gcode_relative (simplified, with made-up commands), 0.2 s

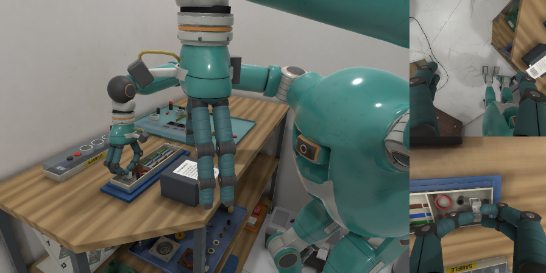R 653 -106 50, 4 15 -99, 65 74 14, 8, tips 0 -13 130, 12 12 131, -12 12 131. L 522 263 288, 0 0 -100, 0 -100 0, 126, tips 0 75 145, 12 -74 147, -12 -74 147. Base. Camera 593 555 462, -22 -88 -42, -97 23 3

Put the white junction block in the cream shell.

T1 G91 G1 X-2.5 Y1.8 Z-5.1 A-0.1 B0.5 C0.5 S0.0
